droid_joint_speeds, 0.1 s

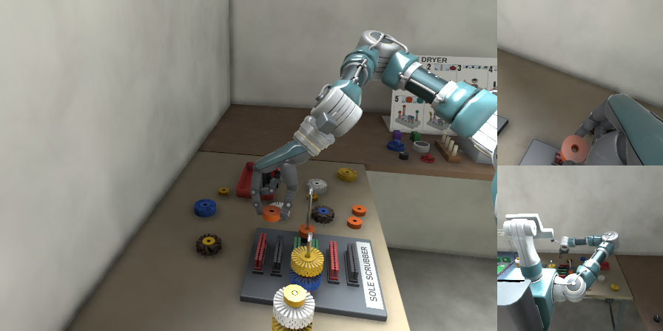R joints 117 39 -110 117 68 -56 100, 535 10 159, 3 37 -93, 100 -7 1, 19, tips 15 20 125, 15 63 126, 6 45 66, -10 41 59, -22 41 53. Torso joints 592. Base. Camera 501 574 538, 12 -88 -45, -99 -14 1

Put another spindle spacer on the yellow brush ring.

[0.04, 0.10, 0.17, 0.21, 0.31, 0.24, -0.61, 0.96, 0.000, 0.000, 0.000, 0.000, 0.000, 0.000, 0.000, 0.000, 0.000, 0.000, 0.000, 0.000, 0.000, 0.000, 0.000, 0.000, 0.000, 0.000, 0.00]
